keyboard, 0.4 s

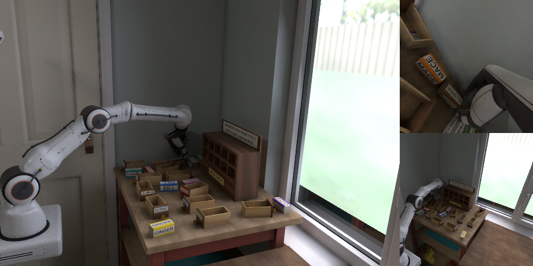R -82 543 1661, 33 91 24, -59 1 81, 25, tips 21 34 177, 22 99 178, 9 62 105, -15 57 94, -31 56 85. Base. Camera 600, 1 25 97, 100 -3 0

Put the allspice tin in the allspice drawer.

> a1 f14
